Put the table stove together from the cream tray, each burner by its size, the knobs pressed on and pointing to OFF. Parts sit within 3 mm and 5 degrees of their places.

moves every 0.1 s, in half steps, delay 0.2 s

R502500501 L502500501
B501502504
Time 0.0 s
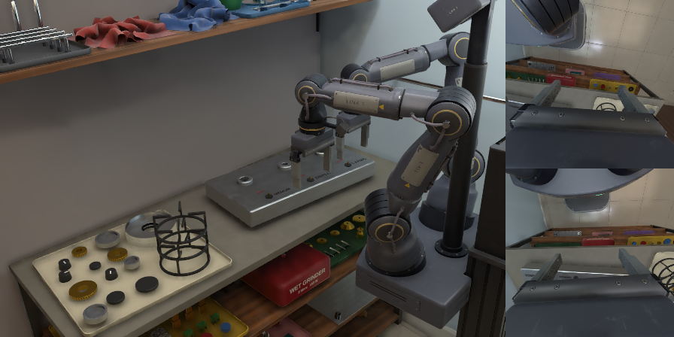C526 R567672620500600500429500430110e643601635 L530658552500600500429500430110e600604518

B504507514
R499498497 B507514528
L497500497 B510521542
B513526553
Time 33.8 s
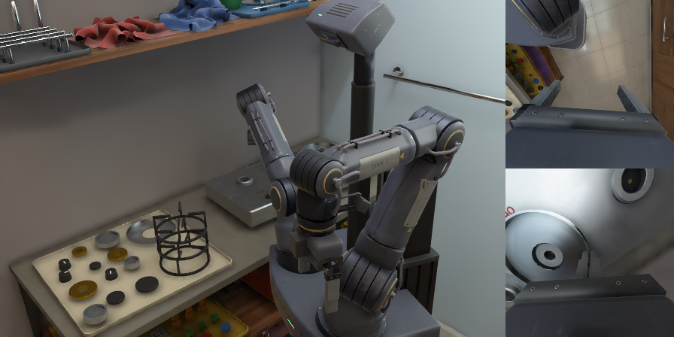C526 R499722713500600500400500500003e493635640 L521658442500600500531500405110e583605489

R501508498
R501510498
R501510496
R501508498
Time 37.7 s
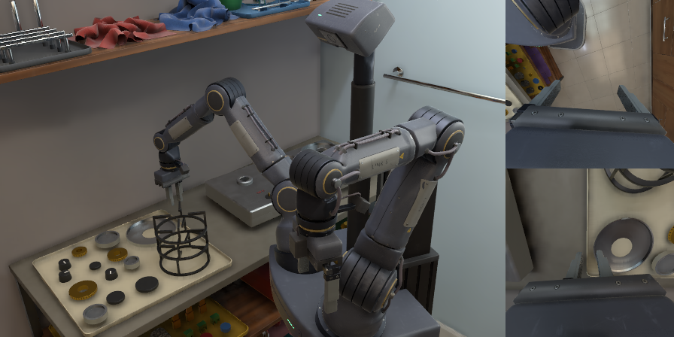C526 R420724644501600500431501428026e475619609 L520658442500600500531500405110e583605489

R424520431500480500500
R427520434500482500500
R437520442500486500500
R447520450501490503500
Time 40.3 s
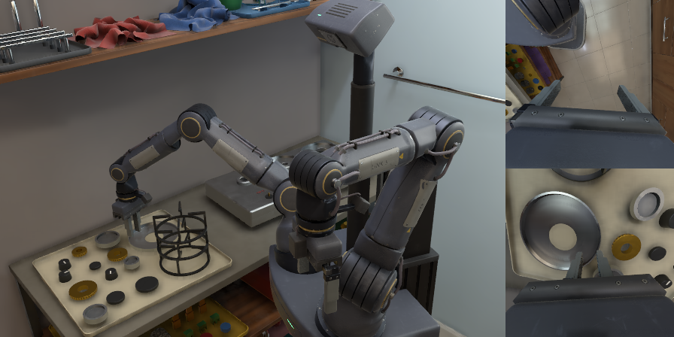C526 R391735619500600500451500413026e454634600 L520658442500600500531500405110e583605489

R548474573500482500500
R548484573500480500500
R546496568500482500500
R541508560500486500500
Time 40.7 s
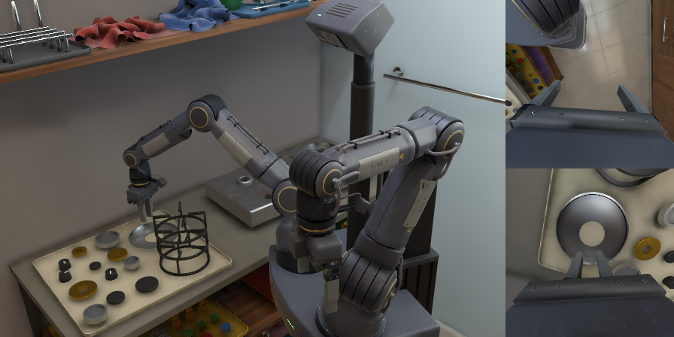C526 R401730634500600500461500408026e461630606 L520658442500600500531500405110e583605489

R534516550500488500500
R523524533500492500500
R515528521500494500500
R509524510
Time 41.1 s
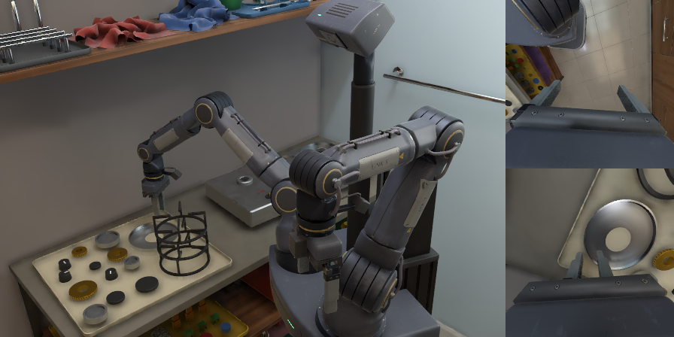C526 R408733646500600500472500404026e465630613 L520658442500600500531500405110e583605489

R505518504
R503508499
hold
hold
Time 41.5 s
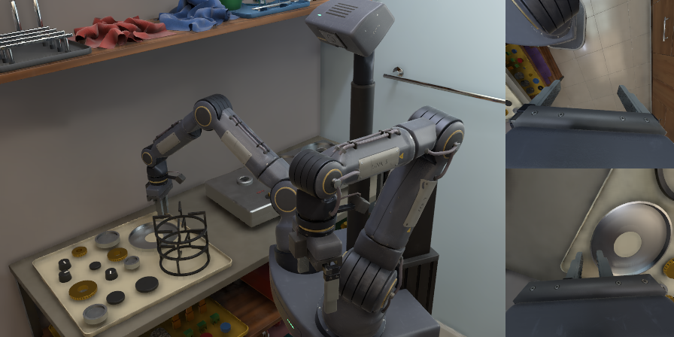C526 R410738649500600500473500404026e464633616 L520658442500600500531500405110e583605489

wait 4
R501508498
R501520498
R501530498
R501532498
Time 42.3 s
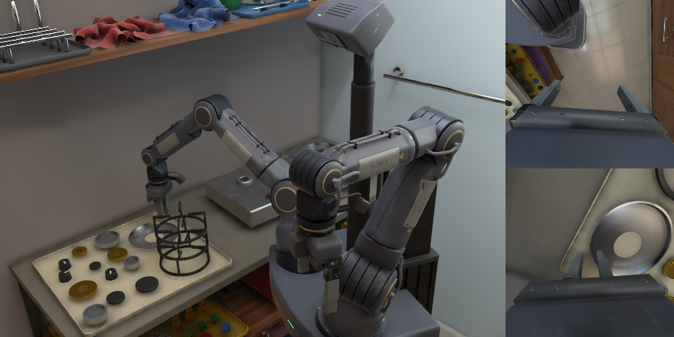C526 R410739648500600500473500404026e464633616 L520658442500600500531500405110e583605489

R501522498
R501510498
hold
hold
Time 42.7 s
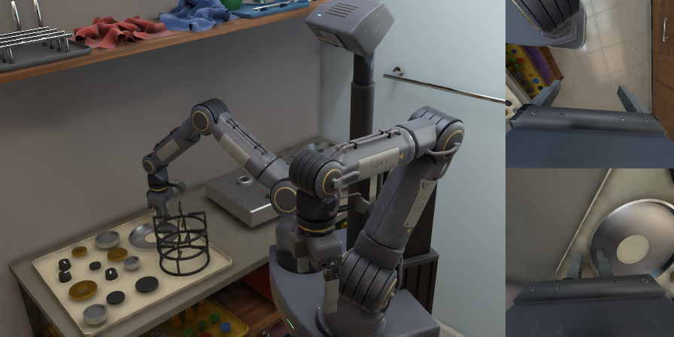C526 R410745648500600500473500404026e462637617 L520658442500600500531500405110e583605489

R502498501500500500474
hold
R503498499
hold
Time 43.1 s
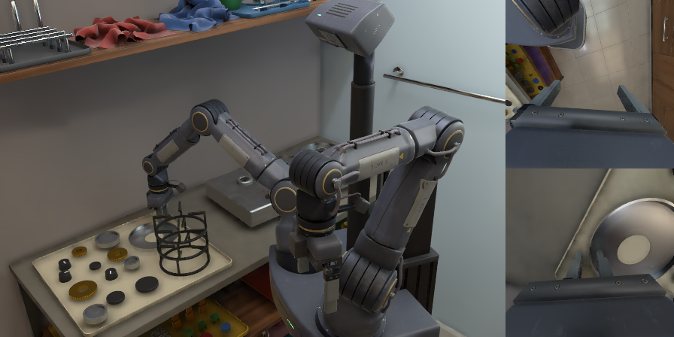C526 R410746648500600500473500404026e461637617 L520658442500600500531500405110e583605489

hold
hold
hold
hold
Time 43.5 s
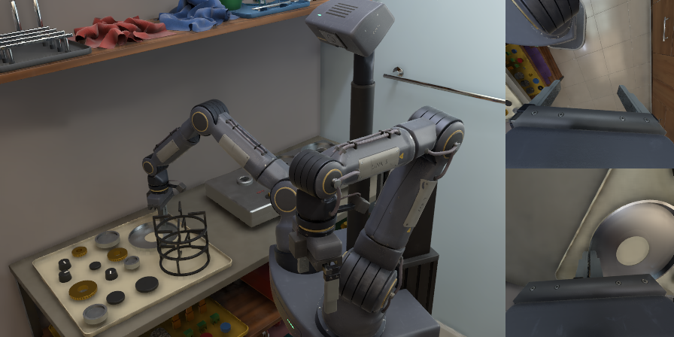C526 R410746648500600500473500404003e461637617 L520658442500600500531500405110e583605489

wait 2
R504482501
R507466505
R519460516500504500500
R534460533500510500500
R551464551500516500500
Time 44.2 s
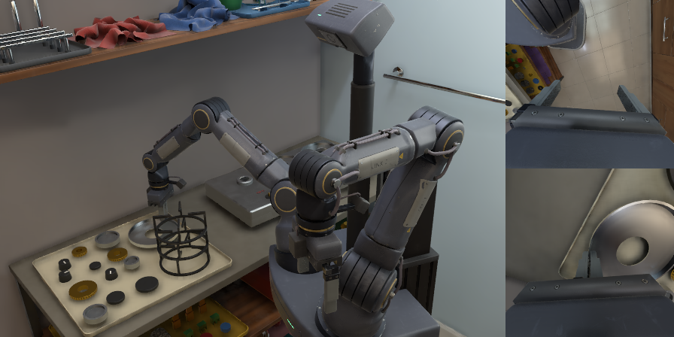C526 R410741649500600500473500404003e463635616 L520658442500600500531500405110e583605489

R564466565500522500500
R574464569500526500500
R574460567497526501500
R575456560500528500500
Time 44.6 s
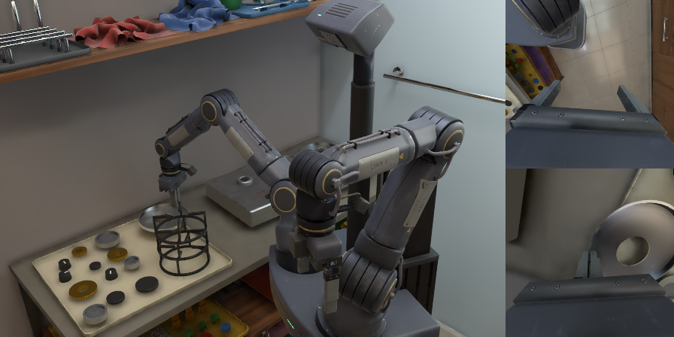C526 R422734661500600500460500408003e469630619 L520658442500600500531500405110e583605489

R576454557500530500500
R579452551500530500500
R581450546500532500500
R583454540500532500500
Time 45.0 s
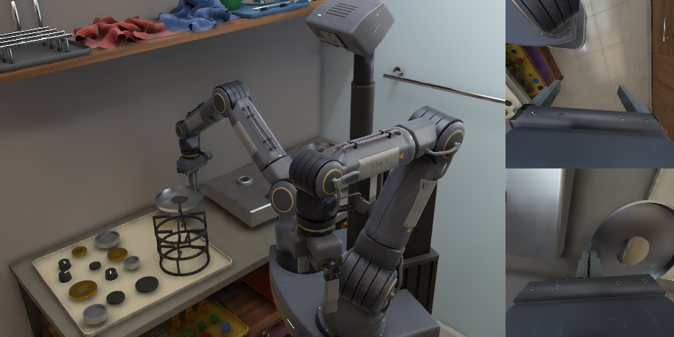C526 R438725675500600500441500419003e478625622 L520658442500600500531500405110e583605489

R586460537500532500500
R594468534500530500500
R599476527498530499500
R603484522500530500500
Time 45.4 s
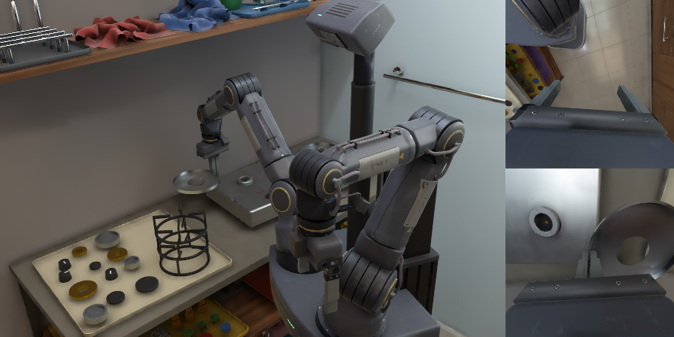C526 R457716684500600500423500436003e486620622 L521658442500600500531500405110e583605489

R600492514500528500500
R598496509500524500500
R597502507500522500500
R587508503500518500500
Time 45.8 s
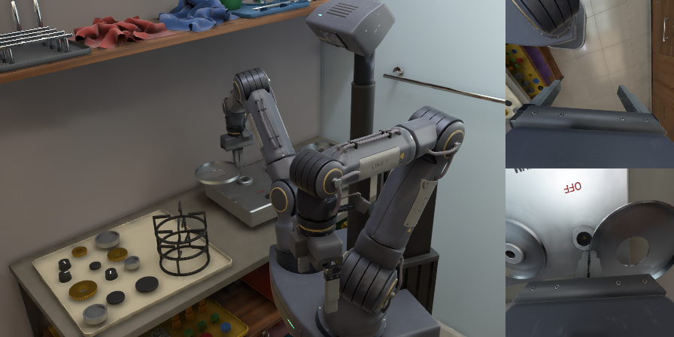C526 R479713689500600500411500454003e493617622 L521658442500600500531500405110e583605489

R573514501500514500500
R556518501500508500500
R541520499500504500500
R525520497
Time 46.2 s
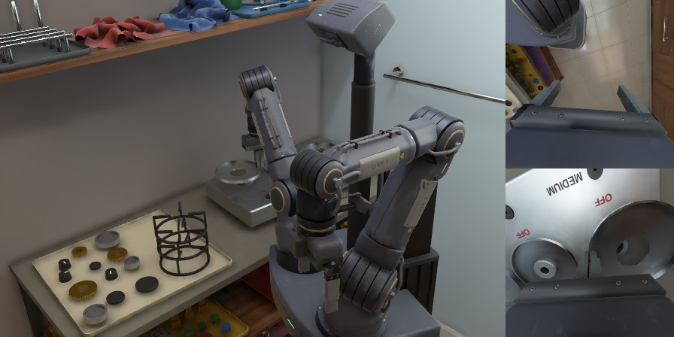C526 R497716690500600500406500466003e497616623 L521658442500600500531500405110e583605489

R512516498
R503508499
R501502498
hold
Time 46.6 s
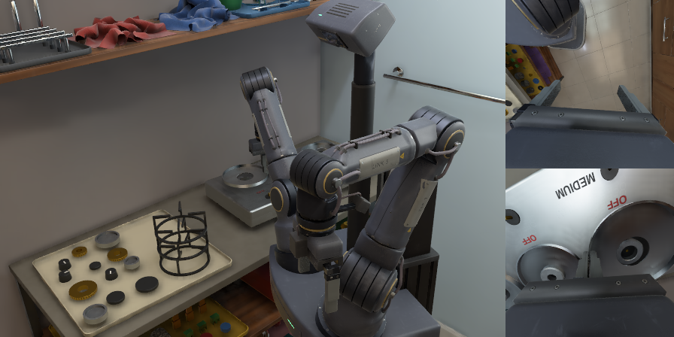C526 R501720690501600500406501467003e498617625 L521658442500600500531500405110e583605489

hold
hold
hold
hold
R499498497
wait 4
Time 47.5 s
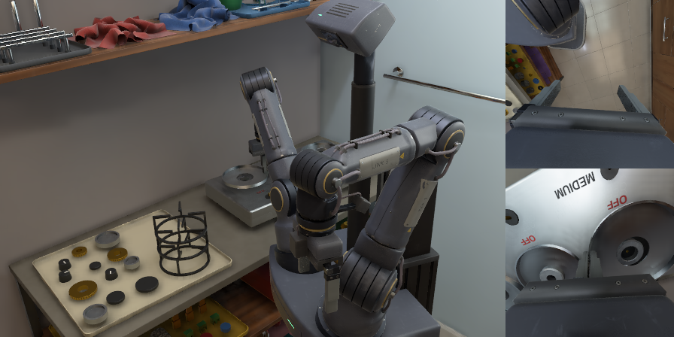C526 R501721690501600500406501467003e497618625 L521658442500600500531500405110e583605489

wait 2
R500496500
R499498504
R497498507499500502500
R496498509
R498500506
R499502502
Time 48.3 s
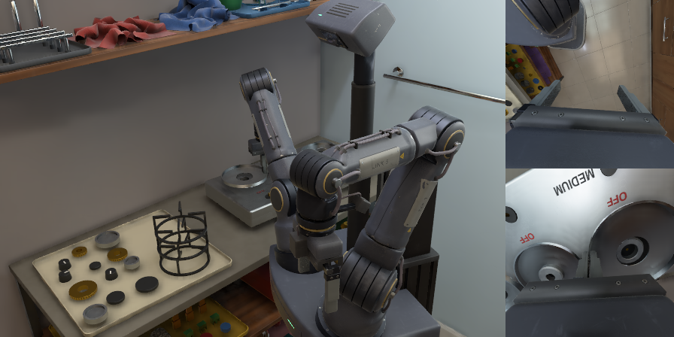C526 R500721691500600499406500467003e497618626 L521658442500600500531500405110e583605489

R500504500
R501506498
R501508498
R501508498
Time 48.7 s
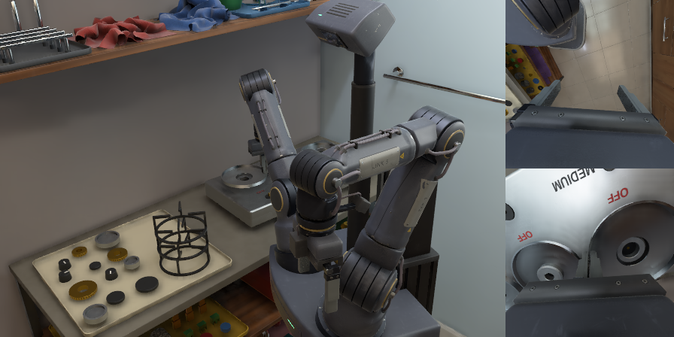C526 R500722692500600500406500467003e497619627 L521658442500600500531500405110e583605489

R501508498
R501508498
R501510498
R501510498
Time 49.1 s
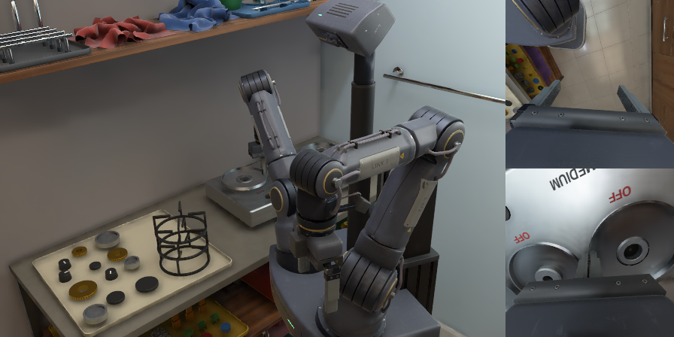C526 R500724692500600500406500467003e496620628 L521658442500600500531500405110e583605489

R501508498
hold
hold
R501498498500500500516
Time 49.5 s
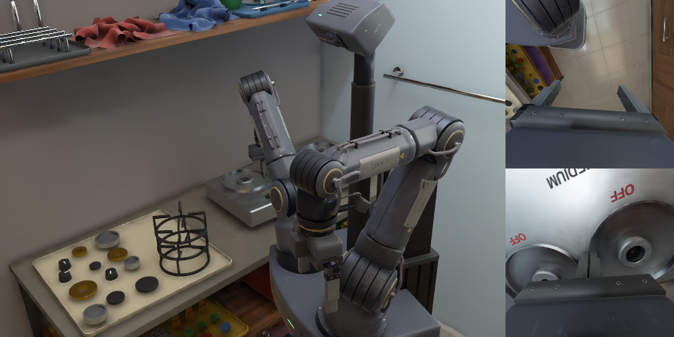C526 R500727692500600500406500467003e496621629 L521658442500600500531500405110e583605489

hold
hold
hold
hold
hold
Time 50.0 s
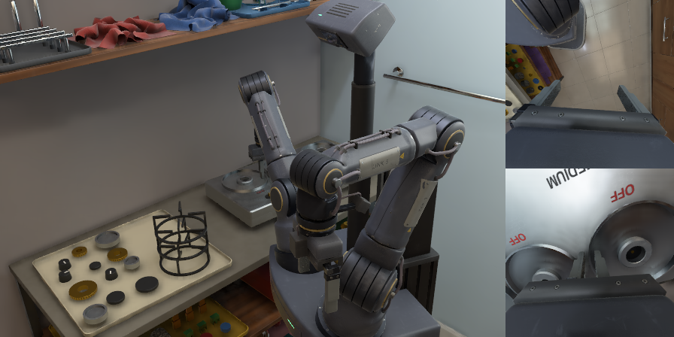C526 R500727692500600500406500467019e496621629 L521658442500600500531500405110e583605489

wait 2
R499480497500500500540
R495464496500500500540
R483458489502498501540
R468462478502496501540
R443470466504492500540
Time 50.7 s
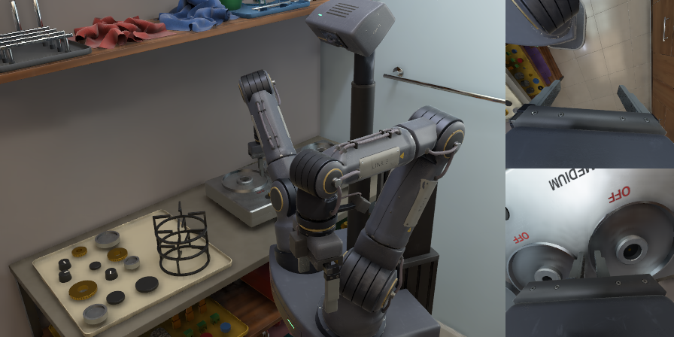C526 R500723692500600500406500467019e497620627 L521658442500600500531500405110e583605489

R418476456506486502540
R408482450506484502540
R404488448506482502527
R402494448505480504500
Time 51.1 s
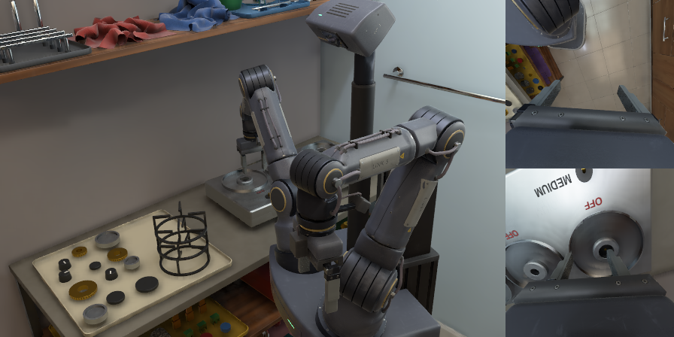C526 R488716685499600502408500461072e497614619 L521658442500600500531500405110e583605489

R401494447507478505500
R402496448507478505500
R401498447507476505500
R402500448507476505500
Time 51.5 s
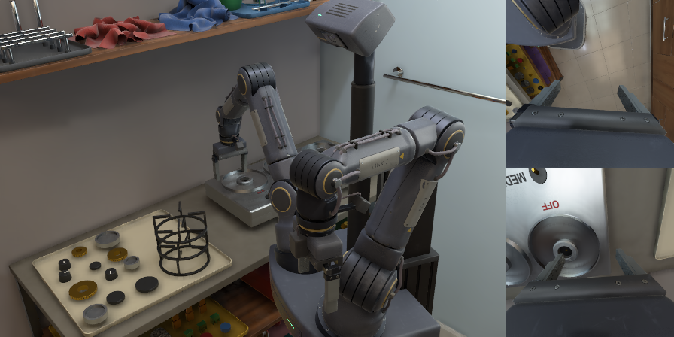C526 R466715674496600507415500447099e497610613 L521658442500600500531500405110e583605489

R401502447506476507500
R401506447506476507500
R402506448508474507500
R402508448505474509500
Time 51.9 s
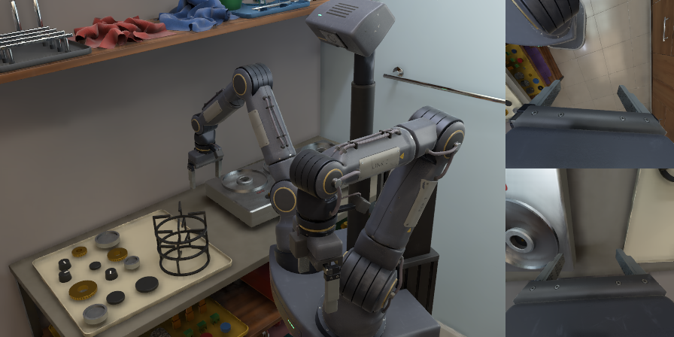C526 R445715663491599511426500433099e493610611 L521658442500600500531500405110e583605489

R402512448505474509500
R404514448505476509500
R404514448505478509500
R402514448505478509500
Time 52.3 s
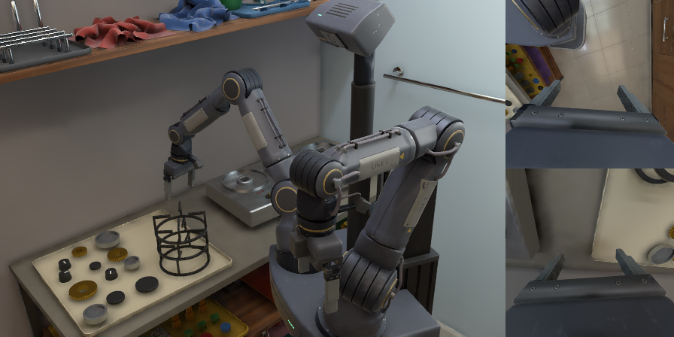C526 R423717651483598513440500420099e485613610 L521658442500600500531500405110e583605489

R403516446503476508500
R407516447503478508500
R405518447503480508500
R406516449503482508500
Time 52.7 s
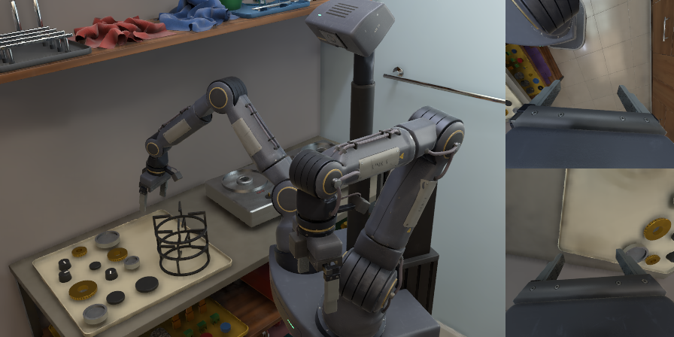C526 R401721640476596512455500411099e474619608 L520658442500600500531500405110e583605489

R412516451501484507500
R423516456502486505500
R432518460502490505500
R447520470501494503500
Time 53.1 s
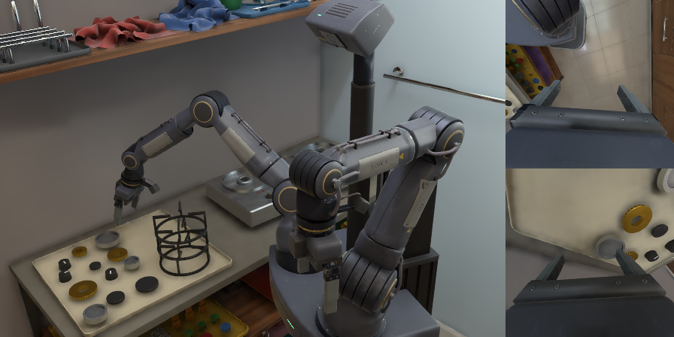C526 R380725629469595510468500405099e462628605 L520658442500600500531500405110e583605489

R461522478
R477522487
R491518494
R500510500
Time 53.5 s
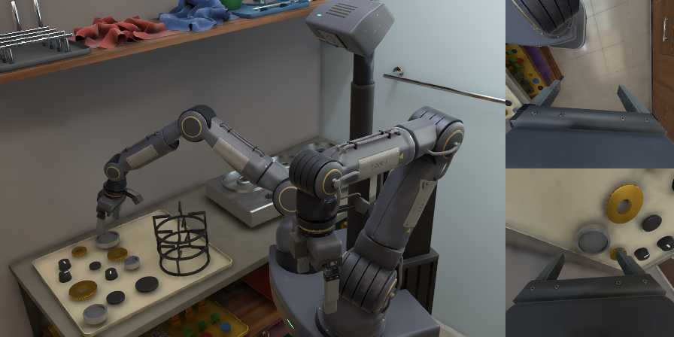C526 R368730622468594509473500404099e454636602 L520658442500600500531500405110e583605489

hold
R503498499
hold
hold
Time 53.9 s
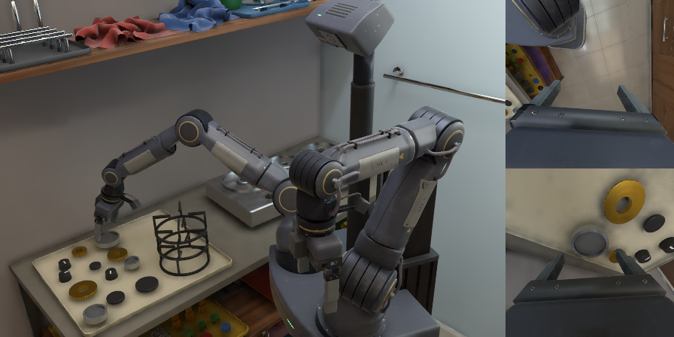C526 R366733621467594509473500404099e452639602 L520658442500600500531500405110e583605489

hold
hold
R504496501
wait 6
R501510498
R499522497
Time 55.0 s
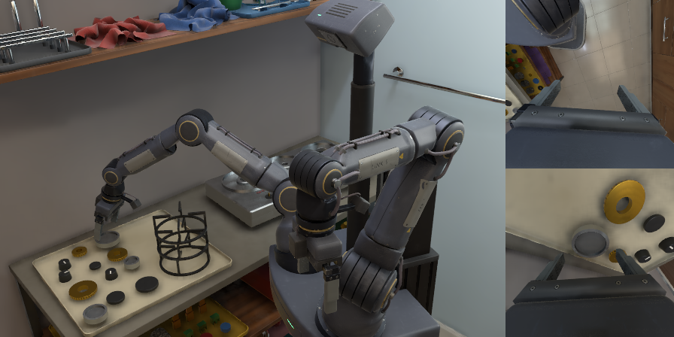C526 R366733621467594509473500404099e452638602 L520658442500600500531500405110e583605489

R499532497
R501536498
R503528499
R502510501
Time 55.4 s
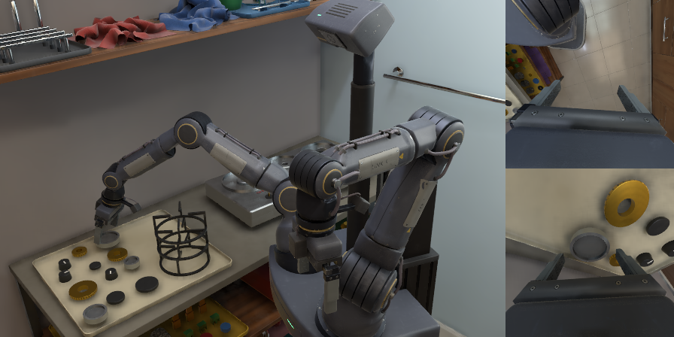C526 R366737621467594509473500404099e451641602 L520658442500600500531500405110e583605489

R503502499
hold
hold
R500498500500500500470
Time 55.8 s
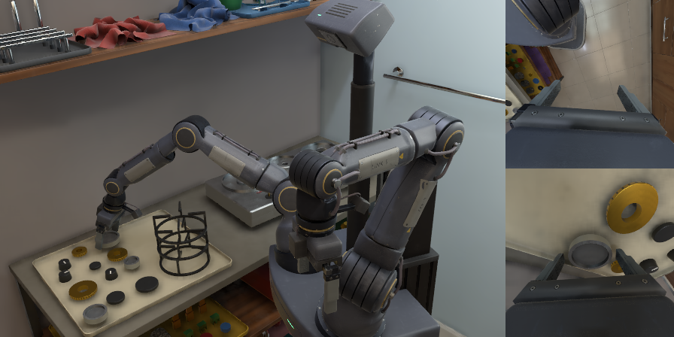C526 R366742621467594509473500404099e449643602 L520658442500600500531500405110e583605489

hold
hold
R503496499
hold
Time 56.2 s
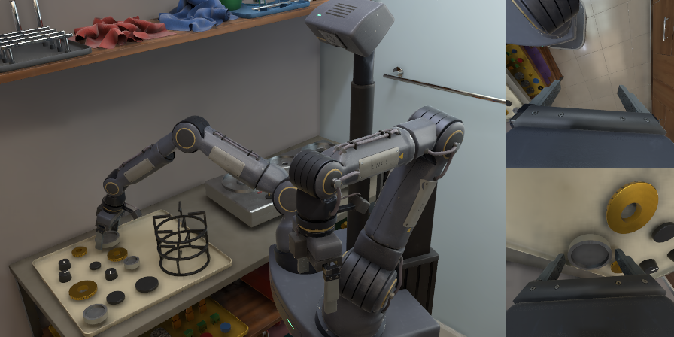C526 R366742621468594509473500404089e449643602 L520658442500600500531500405110e583605489

hold
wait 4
R504476501
R507454503
R520440510499504502500
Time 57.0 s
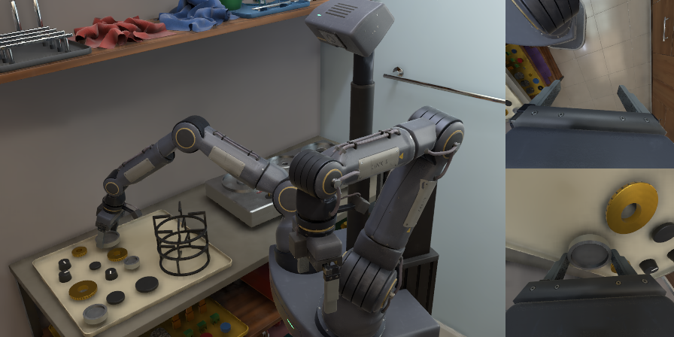C526 R366742621468594509473500404079e449643602 L520658442500600500531500405110e583605489

R536438519499508502500
R556444533500510500500
R575454545501514498500
R588462555500518500500
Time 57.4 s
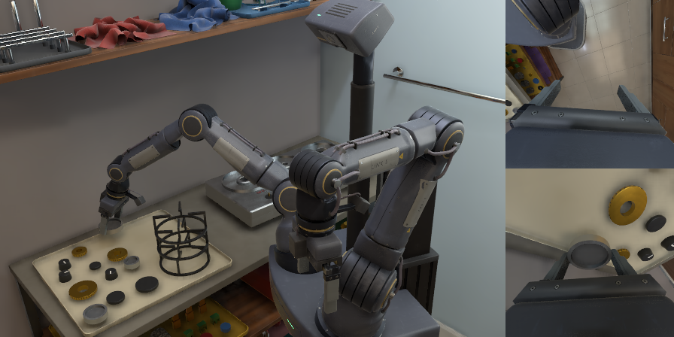C526 R371729624467594510469500405079e455635603 L520658442500600500531500405110e583605489

R592470556500518500500
R595476560500520500500
R595480558500520500500
R596480560500522500500
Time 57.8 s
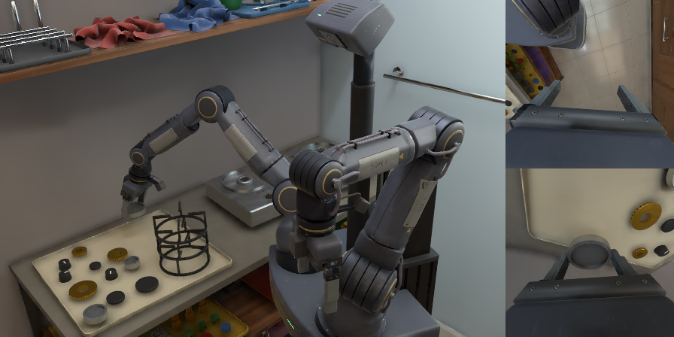C526 R390722636469594515457500410079e467623606 L520658442500600500531500405110e583605489

R596480560501522498500
R593482557501522498500
R595482558500524500500
R596482560500526500500
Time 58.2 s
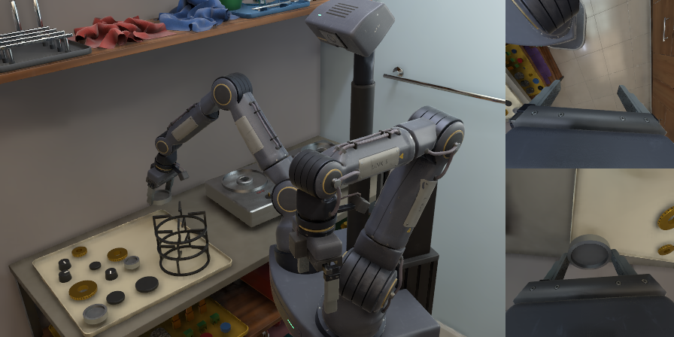C526 R411719650472594520443500418079e479615608 L520658442500600500531500405110e583605489

R597484559500526500500
R597486559500526500500
R595486558500526500500
R595486558500526500500
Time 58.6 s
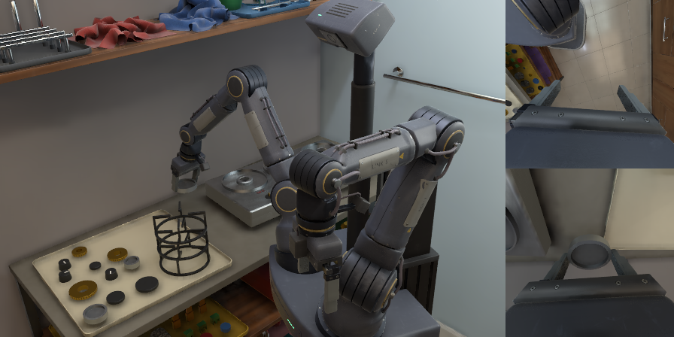C526 R432715663476594524428500430079e490610609 L520658442500600500531500405110e583605489

R597488559501526498500
R595488560501526498500
R595490558500526500500
R597490559500526500500
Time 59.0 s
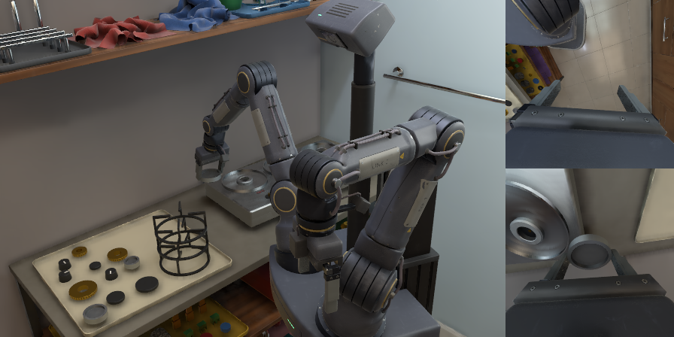C526 R452713676482594529416500446079e497608609 L521658442500600500531500405110e583605489

R597492559500526500500
R597494559500528500500
R599494559501528498500
R595494558503526499500
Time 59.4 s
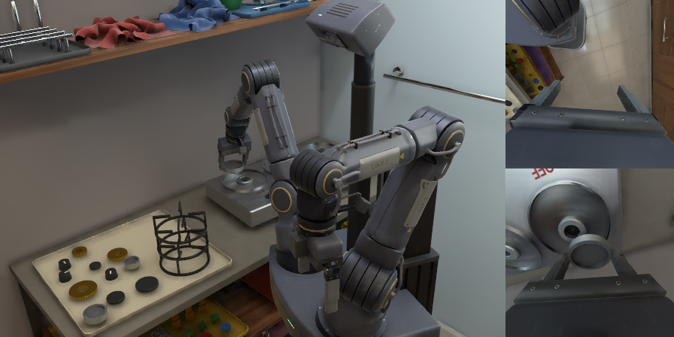C526 R474712689488594531407500464079e500608611 L521658442500600500531500405110e583605489

R595496558502524501500
R595496558500524500500
R596498556500524500500
R596498556500524500500
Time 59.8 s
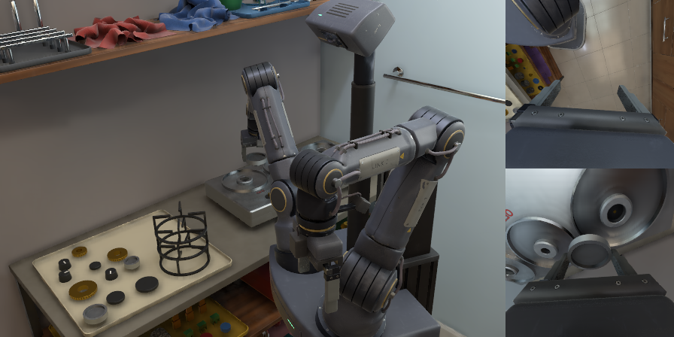C526 R495711703494594534401500483079e499611617 L521658442500600500531500405110e583605489

R597498559503522499500e513532548
R593498557503520499500
R596498556500522500500
R596500556500520500500
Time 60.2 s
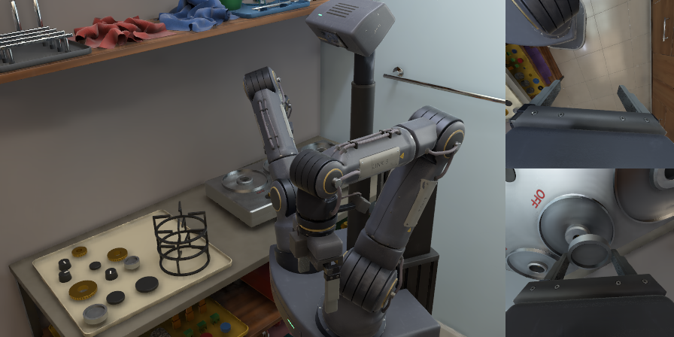C526 R515712716500594534400500500079e500618627 L521658442500600500531500405110e583605489

R598502557503518499500
R592502555503518499500
R589502553500516500500
R582502548500512500500
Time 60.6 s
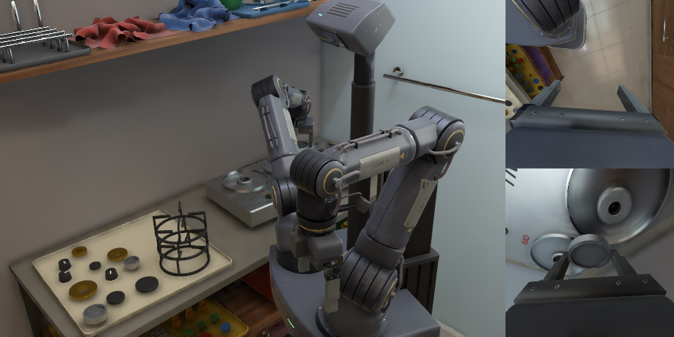C526 R537712728505594534401500515079e505628639 L521658442500600500531500405110e583604489

R572504542
R556506533503502499500
R543508526
R527510518
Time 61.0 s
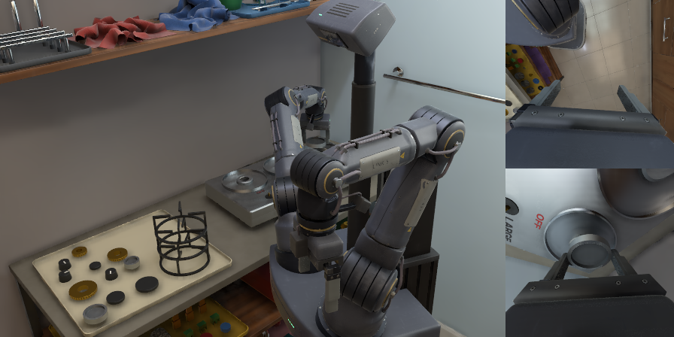C526 R554714739508594533403500522079e516641649 L521658442500600500531500405110e583604489

R516510509
R506506502
hold
hold
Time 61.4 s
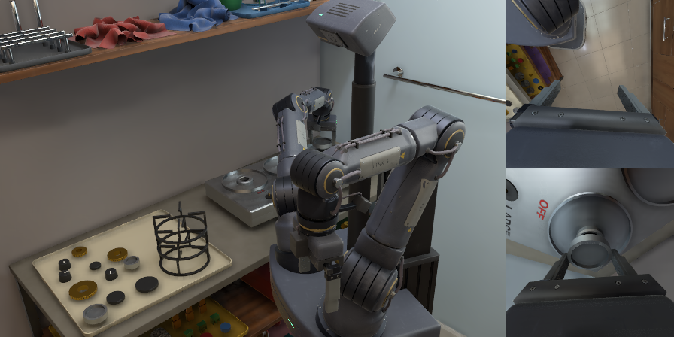C526 R559717743508594533403500523079e522648653 L521658442500600500531500405110e583604489

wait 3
R497496497
hold
R497496497
hold
